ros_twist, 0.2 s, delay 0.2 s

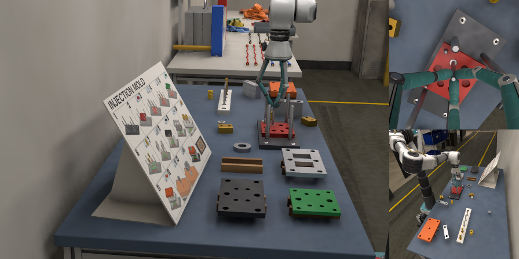R 455 -133 100, 0 0 -100, -100 6 0, 3, tips 0 -9 199, 6 4 199, -6 4 199. Base. Camera 672 1365 532, 2 -94 -33, -100 -3 1

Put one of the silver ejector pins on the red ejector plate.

twist: {linear: {x: 0.000, y: 0.000, z: 0.000}, angular: {x: 0.00, y: 0.00, z: 0.00}}
gripper: {position: 0.000}
thumb: {thumb_x: 0.000, thumb_y: -0.045, thumb_z: 0.018}
index: {index_x: 0.056, index_y: 0.032, index_z: 0.026}
middle: {middle_x: -0.055, middle_y: 0.031, middle_z: 0.025}
cmd_vel: {linear: {x: 0.000, y: 0.000}, angular: {z: 0.00}}
